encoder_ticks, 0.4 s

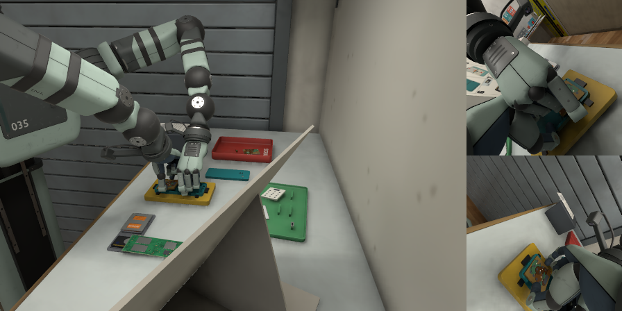R joints 119 4 52 104 10 -16 -88, 384 109 23, 11 2 -99, -28 96 -1, 23, tips 14 15 91, 14 64 92, 5 38 52, -8 36 47. L joints 122 46 43 119 22 -11 -91, 431 119 13, 1 -1 -100, -28 96 -1, 12, tips 14 -22 90, 14 -57 91, 5 -36 62, -9 -34 55. Torso joints 670. Base. Camera 773 -390 376, -37 83 -41, 91 41 1
3405,2088,2635,3234,2160,1870,1051,23,14,15,91,14,64,92,5,38,52,-8,36,47,3431,2573,2540,3401,2297,1928,1010,12,14,-22,90,14,-57,91,5,-36,62,-9,-34,55,670,0,0,2048

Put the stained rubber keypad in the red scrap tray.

3406,2088,2636,3234,2160,1869,1052,8,15,31,85,16,49,86,5,38,52,-8,35,48,3419,2571,2535,3399,2295,1935,1004,1,15,-29,88,15,-50,89,5,-36,58,-9,-34,52,670,0,0,2048
